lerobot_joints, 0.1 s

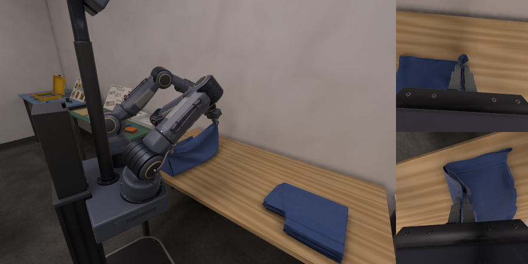R joints -13 54 50 124 95 -62 -65, 313 67 951, 32 10 -94, -11 99 7, 3. L joints -28 57 -35 65 -4 40 26, 700 152 1009, 45 13 -88, 26 -97 -1, 5. Torso joints 562. Base. Camera -134 -779 1458, 55 74 -38, 81 -59 2
{"right_j1.pos": -13.5, "right_j2.pos": 54.0, "right_j3.pos": 50.0, "right_j4.pos": 123.8, "right_j5.pos": 95.0, "right_j6.pos": -61.7, "right_j7.pos": -65.4, "right_grip.pos": 3, "left_j1.pos": -28.3, "left_j2.pos": 57.1, "left_j3.pos": -34.9, "left_j4.pos": 64.6, "left_j5.pos": -3.7, "left_j6.pos": 40.4, "left_j7.pos": 25.7, "left_grip.pos": 4, "t1.pos": 562.0, "forward.pos": 0.0, "left.pos": 0.0, "turn_left.pos": 0.0}

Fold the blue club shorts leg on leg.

{"right_j1.pos": -13.3, "right_j2.pos": 54.0, "right_j3.pos": 50.0, "right_j4.pos": 123.8, "right_j5.pos": 95.1, "right_j6.pos": -61.6, "right_j7.pos": -65.6, "right_grip.pos": 0, "left_j1.pos": -28.2, "left_j2.pos": 57.2, "left_j3.pos": -34.9, "left_j4.pos": 64.3, "left_j5.pos": -3.7, "left_j6.pos": 40.4, "left_j7.pos": 25.8, "left_grip.pos": 0, "t1.pos": 562.0, "forward.pos": -11.4, "left.pos": 44.2, "turn_left.pos": 0.0}
